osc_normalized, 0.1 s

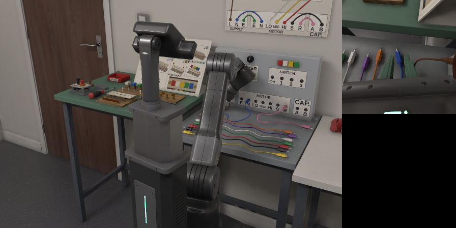R 601 308 44, -27 66 -71, 93 37 0, 21. Base. Camera -792 -582 671, 71 59 -38, 63 -77 -2

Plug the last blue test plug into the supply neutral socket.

[-0.010, 0.013, -0.024, -0.001, 0.001, 0.031, 0.61, 0.000, 0.000, 0.000]
